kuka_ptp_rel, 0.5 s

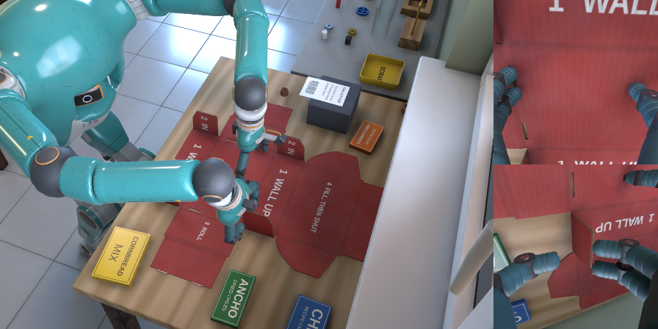R joints 126 50 -74 49 112 -88 -74, 689 -134 90, 3 36 -93, -22 91 35, 30, tips 0 -24 130, 12 24 131, -12 23 131. L joints 133 43 -92 76 -74 82 -20, 592 40 18, 1 0 -100, 19 -98 0, 117, tips 0 66 146, 12 -68 146, -12 -67 146. Torso joints 299. Base. Camera 1011 -631 1000, -34 53 -78, 84 54 0

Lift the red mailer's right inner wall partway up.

R: PTP_REL {A1 -0.64, A2 15.24, A3 -6.72, A4 19.32, A5 -3.62, A6 -1.80, A7 3.44}
R: GRIP(43.9)
R: SET_thumb({thumb_x 0.0, thumb_y -6.1, thumb_z 0.2})
R: SET_index({index_x 0.0, index_y 6.1, index_z -0.1})
R: SET_middle({middle_x 0.0, middle_y 5.1, middle_z -0.1})
L: PTP_REL {A1 0.74, A2 0.28, A3 0.23, A4 0.32, A5 0.17, A6 0.50, A7 0.25}
L: GRIP(113.9)
SET_torso({t1 -5.9})
